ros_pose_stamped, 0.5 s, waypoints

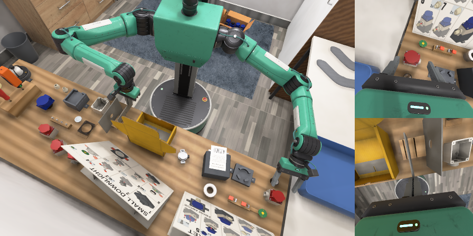R 506 -181 133, 4 -6 -100, -16 -99 5, 2. L 711 600 117, 65 -3 -76, -5 -100 0, 78. Base. Camera 965 154 964, -47 -8 -88, -26 97 5
right_pose: {position: {x: 0.5061, y: -0.1807, z: 0.1332}, orientation: {x: 0.996, y: -0.081, z: 0.022, w: 0.027}}
right_gripper: {position: 0.0020}
left_pose: {position: {x: 0.7107, y: 0.6002, z: 0.1171}, orientation: {x: 0.938, y: -0.024, z: 0.347, w: 0.006}}
left_gripper: {position: 0.0778}
base: {forward: 0.0000, left: 0.0000, turn_left: 0.000}

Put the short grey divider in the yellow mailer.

right_pose: {position: {x: 0.5211, y: -0.0832, z: 0.1751}, orientation: {x: 0.997, y: -0.079, z: 0.022, w: 0.015}}
right_gripper: {position: 0.0004}
left_pose: {position: {x: 0.7111, y: 0.6004, z: 0.1167}, orientation: {x: 0.938, y: -0.024, z: 0.347, w: 0.006}}
